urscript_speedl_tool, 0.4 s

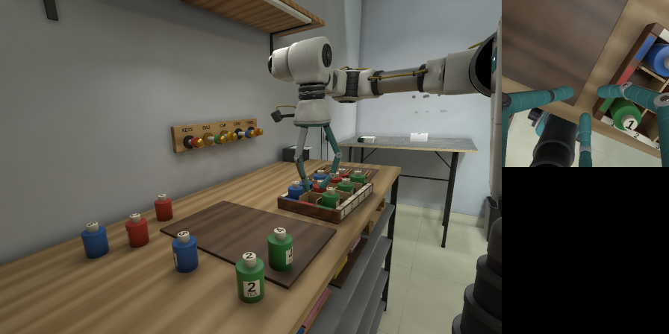R 141 190 584, 1 100 0, 66 0 75, 33, tips 0 -23 199, 20 11 199, -20 11 200. Base. Camera 303, -1 23 97, 100 5 0

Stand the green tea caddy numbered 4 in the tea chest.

speedl(in_tool([-0.043, -0.233, 0.003, 0.00, 0.00, 0.00]), a=5)
rq_move(206)
set_thumb([0.000, 0.000, 0.000])
set_index([0.000, 0.000, 0.000])
set_middle([0.000, 0.000, 0.000])
set_base([0.000, 0.000, 0.000])
